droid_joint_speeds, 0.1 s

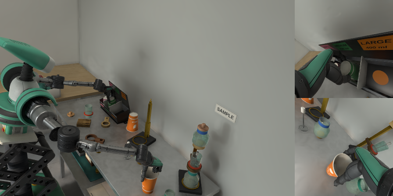R joints 74 85 -66 50 122 -64 -60, 467 -683 850, 0 0 -100, 96 27 0, 96, tips 15 -9 124, 24 102 125, 7 104 126, -10 40 66, -21 39 59. L joints 78 18 -66 86 14 -99 93, 660 81 872, 27 2 -96, -74 -64 -22, 48, tips 15 -12 124, 24 -76 125, 7 -75 126, -10 -41 63, -21 -40 56. Torso joints 174. Base. Camera -205 -1459 1795, 55 70 -45, 81 -57 10

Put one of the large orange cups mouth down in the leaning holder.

[0.00, 0.00, 0.00, 0.00, 0.00, 0.00, 0.00, 0.06, 0.000, 0.019, 0.003, 0.000, 0.000, 0.000, 0.000, -0.020, 0.000, 0.000, 0.010, -0.020, -0.001, 0.000, -0.019, -0.01, -0.01, -0.01, -0.02, -0.01, 0.02, 0.01, 0.53, -0.001, 0.025, 0.002, 0.000, 0.000, 0.000, 0.000, -0.011, 0.004, 0.000, 0.000, 0.000, 0.000, 0.000, 0.000, 0.000, 0.000, 0.000, 0.00]
